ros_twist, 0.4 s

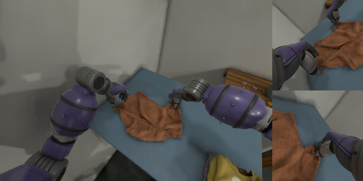R 543 -138 22, -13 -1 -99, 99 10 -13, 0, tips 14 42 125, 22 50 126, 4 49 126, -12 47 122. L 471 134 88, -9 5 -99, -87 48 11, 52, tips 15 -13 124, 21 -81 125, 4 -81 125, -13 -81 122. Base. Head 8 48. Camera 152 11 544, 66 9 -74, 14 -99 0

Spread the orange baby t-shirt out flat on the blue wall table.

right_twist: {linear: {x: -0.002, y: -0.018, z: 0.048}, angular: {x: 0.00, y: -0.08, z: -0.04}}
right_gripper: {position: 0.000}
right_thumb: {thumb_x: 0.000, thumb_y: 0.000, thumb_z: 0.000}
right_index: {index_x: 0.000, index_y: 0.000, index_z: 0.000}
right_middle: {middle_x: 0.000, middle_y: 0.000, middle_z: 0.000}
right_ring: {ring_x: 0.000, ring_y: 0.000, ring_z: 0.000}
left_twist: {linear: {x: 0.000, y: 0.000, z: 0.000}, angular: {x: 0.00, y: 0.00, z: 0.00}}
left_gripper: {position: 0.052}
left_thumb: {thumb_x: 0.000, thumb_y: 0.000, thumb_z: 0.000}
left_index: {index_x: 0.000, index_y: 0.000, index_z: 0.000}
left_middle: {middle_x: 0.000, middle_y: 0.000, middle_z: 0.000}
left_ring: {ring_x: 0.000, ring_y: 0.000, ring_z: 0.000}
cmd_vel: {linear: {x: 0.000, y: 0.000}, angular: {z: 0.000}}
head: {pan: 0.00, tilt: 0.00}
